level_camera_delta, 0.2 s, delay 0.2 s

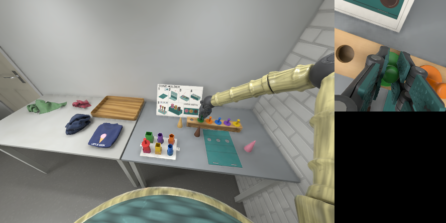R 291 663 681, 3 94 35, 100 0 -9, 15. Base. Camera 1569, 0 66 75, 100 0 0

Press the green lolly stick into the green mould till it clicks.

R480445493500497500485 B500500500
